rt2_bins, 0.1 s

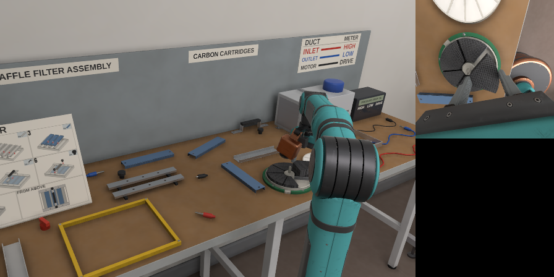R 333 -468 97, 1 0 -100, -100 1 -1, 60. Base. Camera -129 664 743, 56 -70 -44, -77 -64 4

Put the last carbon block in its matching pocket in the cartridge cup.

0 128 128 124 128 128 128 138 128 128 128
